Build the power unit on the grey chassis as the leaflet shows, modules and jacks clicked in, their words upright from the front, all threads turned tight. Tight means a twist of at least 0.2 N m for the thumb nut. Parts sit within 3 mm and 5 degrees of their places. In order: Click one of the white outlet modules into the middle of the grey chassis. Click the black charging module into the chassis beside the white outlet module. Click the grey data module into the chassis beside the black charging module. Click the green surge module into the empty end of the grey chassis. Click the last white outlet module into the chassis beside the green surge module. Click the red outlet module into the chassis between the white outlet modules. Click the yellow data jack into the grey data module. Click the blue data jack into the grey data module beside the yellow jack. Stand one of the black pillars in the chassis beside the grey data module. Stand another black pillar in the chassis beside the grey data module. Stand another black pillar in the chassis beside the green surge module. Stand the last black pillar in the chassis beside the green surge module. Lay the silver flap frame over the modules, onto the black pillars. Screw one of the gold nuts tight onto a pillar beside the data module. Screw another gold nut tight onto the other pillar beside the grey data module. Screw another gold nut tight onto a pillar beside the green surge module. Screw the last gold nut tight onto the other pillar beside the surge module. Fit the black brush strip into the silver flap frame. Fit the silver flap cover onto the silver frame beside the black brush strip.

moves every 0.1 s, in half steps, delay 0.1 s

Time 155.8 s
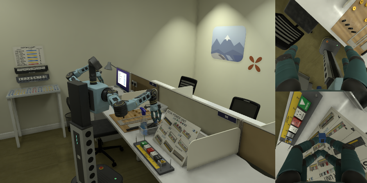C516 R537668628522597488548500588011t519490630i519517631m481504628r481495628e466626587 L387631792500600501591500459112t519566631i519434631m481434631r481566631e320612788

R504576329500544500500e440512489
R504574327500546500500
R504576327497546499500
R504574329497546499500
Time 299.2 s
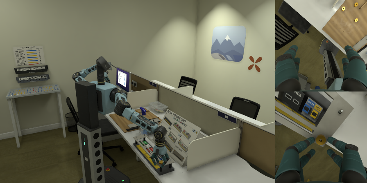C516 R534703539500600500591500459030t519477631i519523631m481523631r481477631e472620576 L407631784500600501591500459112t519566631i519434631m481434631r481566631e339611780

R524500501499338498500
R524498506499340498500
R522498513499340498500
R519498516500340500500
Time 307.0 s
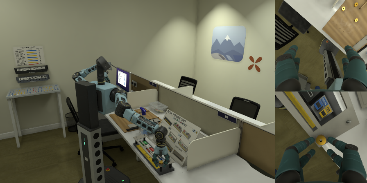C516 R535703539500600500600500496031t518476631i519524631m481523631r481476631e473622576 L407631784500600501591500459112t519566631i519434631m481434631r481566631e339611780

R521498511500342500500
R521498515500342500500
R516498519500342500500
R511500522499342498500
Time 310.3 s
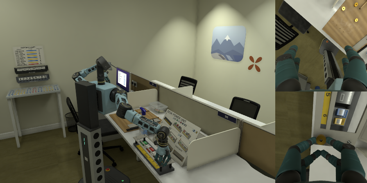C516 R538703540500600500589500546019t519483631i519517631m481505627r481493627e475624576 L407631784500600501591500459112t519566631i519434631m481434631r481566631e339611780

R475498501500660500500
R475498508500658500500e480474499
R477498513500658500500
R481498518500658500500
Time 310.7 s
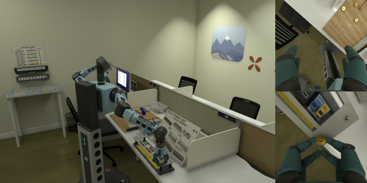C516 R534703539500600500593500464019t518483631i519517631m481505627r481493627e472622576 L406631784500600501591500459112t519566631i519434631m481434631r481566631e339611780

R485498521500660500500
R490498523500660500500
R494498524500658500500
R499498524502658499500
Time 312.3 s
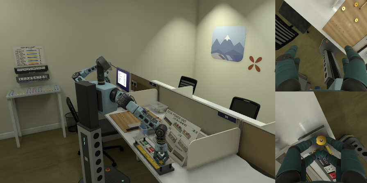C516 R536703548500600500400500504019t518483631i519518631m481505627r481493627e478609578 L407631784500600501591501459112t519566631i519434631m481434631r481566631e339611780

hold
R498498501500498500500t500506498i500490497m500497499r500503499
R498498501500494500500t500499500i500499500m500501500r500501500
R496498501500488500500t500498500i500502500m500502500r500498500
R496500501499476498500t500496500i500504500m500504500r500496500
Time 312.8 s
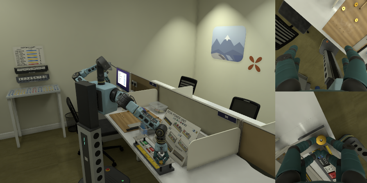C516 R536703548500600500400500503021t519482631i519519632m481506627r481492628e478609578 L407631784500600501591500459112t519566631i519434631m481434631r481566631e339611780

R492500501499456498500t500494500i500506499m500510501r500491501
R489500498500432500500t500495500m500513503r500489502
R483498494500398500500t500498500m500512503r500489503
R479498491500370500500i500501500m500509502
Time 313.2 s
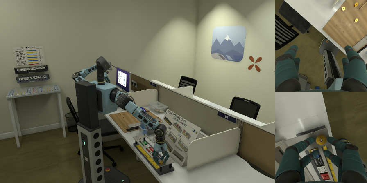C516 R535703548500600500402500478032t519476631i519524631m481516629r481484629e476609578 L407631784500600501591500459112t519566631i519434631m481434631r481566631e339611780

R480498486500352500500i500499500r500495502
R483498483500344500500m500503501r500497501
R486500480500342500500m500502501
R491500476500340500500
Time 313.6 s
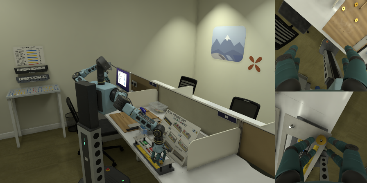C516 R532703546500600500445500416031t519476631i519524631m481522631r481478631e472612577 L407631784500600501591500459112t519566631i519434631m481434631r481566631e339611780

R495500476500340500500
R501498476500340500500
R507498478500340500500
R512500480500340500500
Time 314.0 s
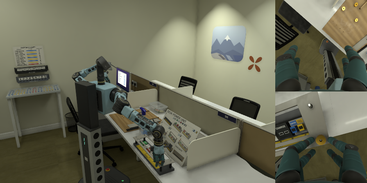C516 R531703542500600500527500404031t519476631i519524631m481523631r481477631e470617576 L407631784500600501591500459112t519566631i519434631m481434631r481566631e339611780

R516500481499338498500
R520500486499338498500
R522498489499340498500
R525498497498340501500
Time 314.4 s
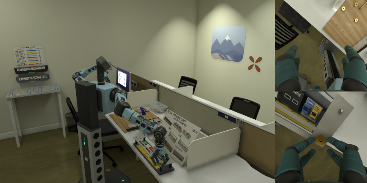C516 R534703540500600500591500458031t519476631i519524631m481524631r481477631e472621576 L407631784500600501591500459112t519566631i519434631m481434631r481566631e339611780

R524498501498340501500
R524500506498340501500
R521500511500340500500
R519500516500340500500
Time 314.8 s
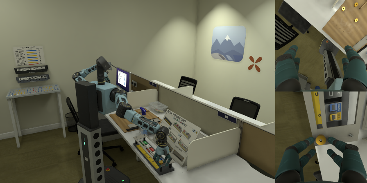C516 R537703540500600500591500541031t519476631i519524631m481524631r481477631e475624576 L407631784500600501591500459112t519566631i519434631m481434631r481566631e339611780

R514498520500340500500
R509498524500338500500
R506498526500340500500
R499498526500340500500
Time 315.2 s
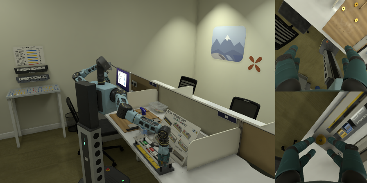C516 R540703542500600500528500596031t519476631i519524631m481524631r481477631e476625577 L407631784500600501591501459112t519566631i519434631m481434631r481566631e339611780

R495498526499340498500
R490498523500344500500
R488500520500364500500
R488500513500394500500
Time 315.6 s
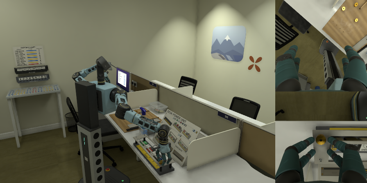C516 R539703546500600500447500585031t519476631i519524631m481524631r481477631e473625576 L407631784500600501591501459112t519566631i519434631m481434631r481566631e339611780

R493500509502432499500
hold
hold
R498498501500496500500
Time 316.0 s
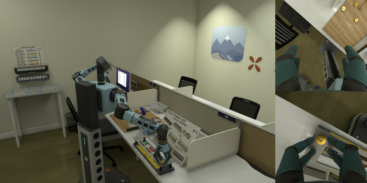C516 R538703548500600500419500559031t519476631i519524631m481524631r481477631e471625576 L407631784500600501591501459112t519566631i519434631m481434631r481566631e339611780

hold
hold
Rt500506500i500494500m500494500r500506500
R500500500500498500500t500512500i500488500m500488500r500511500
Rt500507500i500493500m500494500r500506500
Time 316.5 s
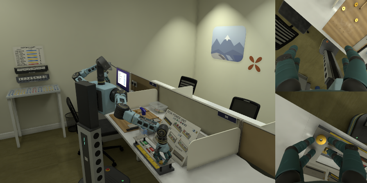C516 R538703548500600500418500558029t519478631i519523631m481523631r481478631e471625576 L407631784500600501591500459112t519566631i519434631m481434631r481566631e339611780

Rt500506497i500489496m500489496r500511496
R498500501t500516492i500474487m500477488r500523488
Rt500525486i500461475m500465477r500535477
Rt500526486i500461474m500471479
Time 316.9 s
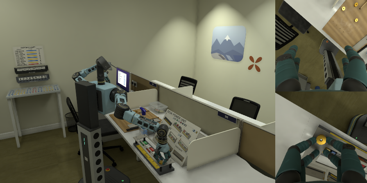C516 R538703548500600500418500557018t519483630i519518631m481509628r481492628e471625576 L407631784500600501591500459112t519566631i519434631m481434631r481566631e339611780

Rt500527486i500460474m500473481r500527481
Ri500460473
hold
R498498501500502500500
R500498500500510500500
R502498499500520500500
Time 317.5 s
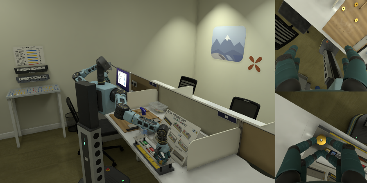C516 R538703548500600500418500558017t519484630i519517631m481505626r481495626e471626576 L407631784500600501591501459112t519566631i519434631m481434631r481566631e339611780

R503498497500538500500
R504498494499556498500
R507498491499578498500
R506498489498592501500
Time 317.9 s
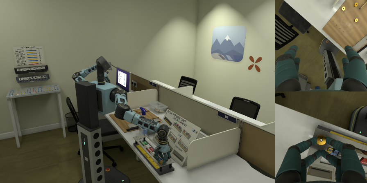C516 R539703547500600501432500573017t518484630i519517631m481505626r481495626e472626576 L407631784500600501591501459112t519566631i519434631m481434631r481566631e339611780

R505498485498604501500
R504498483500608500500
R502498484500610500500
R500498483500610500500
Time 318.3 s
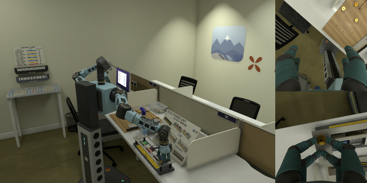C516 R540703544500600500479500598017t518484630i519517631m481505626r481495626e474625576 L407631784500600501591501459112t519566631i519434631m481434631r481566631e339611780

R496498484500610500500
R494496485498610501500
R492496486498610501500
R489496487500612500500
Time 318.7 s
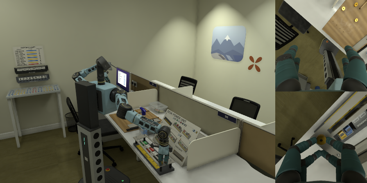C516 R540703542500600500537500593017t518484630i519517631m481505626r481495626e476625577 L407631784500600501591501459112t519566631i519434631m481434631r481566631e339611780

R487498488500612500500
R486498491500610500500
R486496492500602500500
R486496497500592500500
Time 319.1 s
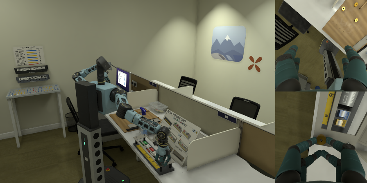C516 R538704540500600500583500556017t518484630i519517631m481505626r481495626e475625577 L407631784500600501591501459112t519566631i519434631m481434631r481566631e339611780

R489496498500578500500
R489496500500566500500
R490496502500560500500
R492496501500556500500
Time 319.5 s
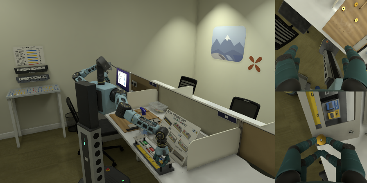C516 R536703539500600500599500517017t518484630i519517631m481505626r481495626e474624576 L407631784500600501591501459112t519566631i519434631m481434631r481566631e339611780

R493496503500554500500
R493496503500554500500
R491496504500554500500
R491496504500554500500
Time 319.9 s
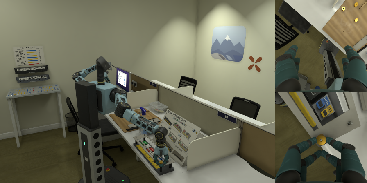C516 R535703539500600500599500487017t518484630i519517631m481505626r481495626e473623576 L407631784500600501591501459112t519566631i519434631m481434631r481566631e339611780

R493496505500554500500
R493496505500554500500
R494496507500554500500
R494498507502552499500
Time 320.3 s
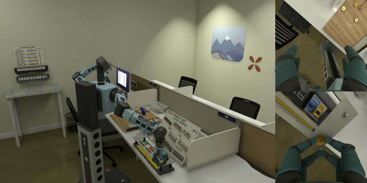C516 R533703539500600499592500460017t518484630i519517631m481505626r481495626e472622576 L406631784500600501591501459112t519566631i519434631m481434631r481566631e339611780

R494498507502544499500
R496498506502532499500
R498496505500524500500
R500496504500520500500
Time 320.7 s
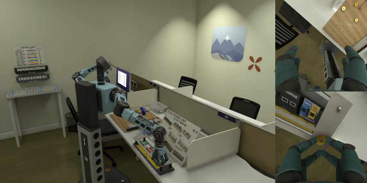C516 R533704540500600500580500440017t518484630i519517631m481505626r481495626e471621576 L406631784500600501591500459112t519566631i519434631m481434631r481566631e339611780

R500496504500518500500t501526487i499459472
R500496504500518500500
R501498502500498500500
hold
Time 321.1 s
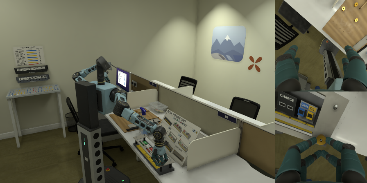C516 R532703540500600500574500432017t518484630i519517631m481505626r481495626e471621576 L406631784500600501591500459112t519566631i519434631m481434631r481566631e339611780

hold
R501498502
hold
R499498503500500500500
R500498504500512500500
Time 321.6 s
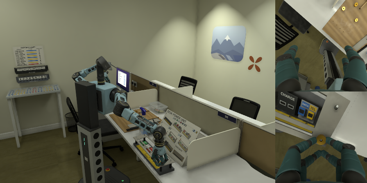C516 R532704540500600500576500435017t519484630i519517631m481505626r481495626e471621576 L407631784500600501591500459112t519566631i519434631m481434631r481566631e339611780

R498498505500526500500
R497498508500538500500
R495498508500542500500
R496498506500532500500
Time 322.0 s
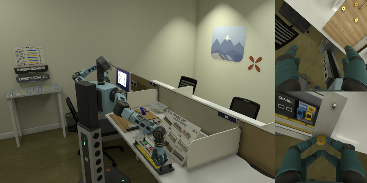C516 R532704540500600500569500428017t519484630i519517631m481505626r481495626e470620576 L406631784500600501591500459112t519566631i519434631m481434631r481566631e339611780

R498498505500520500500
hold
hold
hold
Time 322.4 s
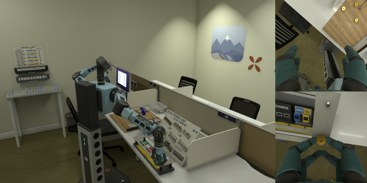C516 R532704541500600499558500419017t518484630i519517631m481505626r481495626e470620576 L407631784500600501591500459112t519566631i519434631m481434631r481566631e339611780

hold
R500498504500512500500
R498498505500526500500
R497498508500538500500
R497498508500542500500
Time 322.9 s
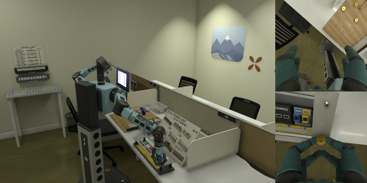C516 R531704541500600499554500416017t518484630i519517631m481505626r481495626e470619576 L406631784500600501591500459112t519566631i519434631m481434631r481566631e339611780

R497498508500544500500
R498498507502542499500
R498498507500532500500
R500498504
